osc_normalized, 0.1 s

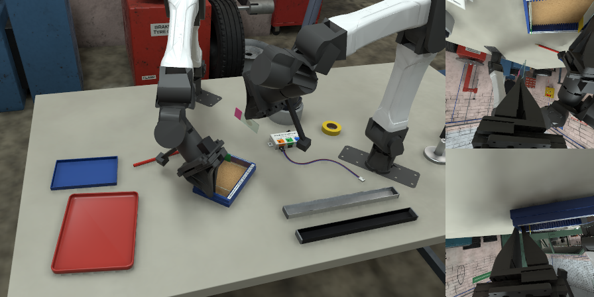R 413 9 21, -6 71 -71, -100 -7 1, 7. L 284 23 163, -20 -77 -60, 97 -26 1, 0. Camera 960 353 664, -68 -39 -62, -54 84 5

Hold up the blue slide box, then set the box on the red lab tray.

[-0.004, -0.003, 0.003, -0.001, 0.006, 0.001, 1.00, 0.013, -0.013, 0.001, -0.006, 0.002, -0.003, 1.00]
